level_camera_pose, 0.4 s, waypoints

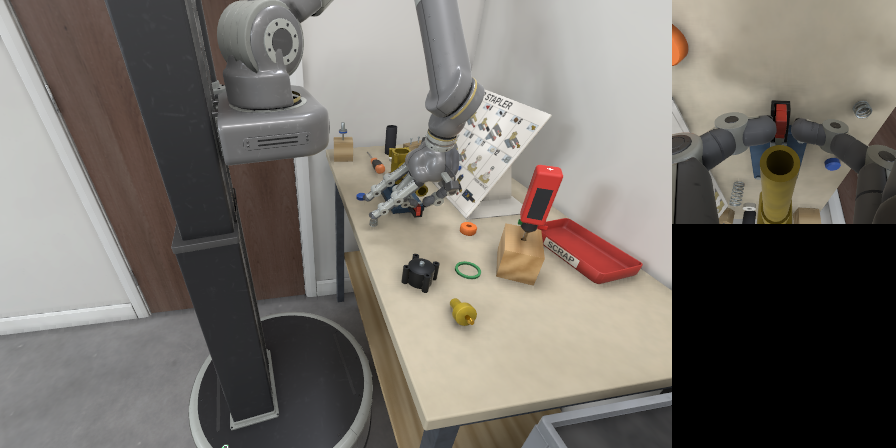R 200 411 717, -6 97 24, -99 -2 -17, 13, tips 0 -19 158, 30 123 158, 0 17 160, -30 124 157. Base. Camera 1295, -1 54 84, 100 1 0
R550603429494597524401498483013t500500500i500500500m500500500r500500500 B500500500

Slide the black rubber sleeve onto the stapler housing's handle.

R552590422494597525401498483045t500482501i500502499m500519501
